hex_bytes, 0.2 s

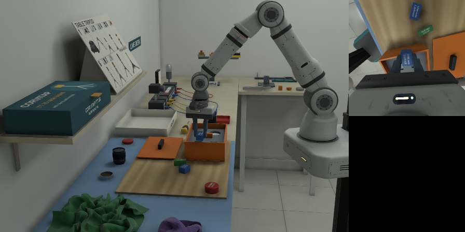R 96 608 1708, 0 100 -1, -95 1 30, 29. Base. Camera 743, -1 29 96, 100 2 0

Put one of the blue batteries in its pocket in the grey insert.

6598AA8377F78006D7FF4800800800
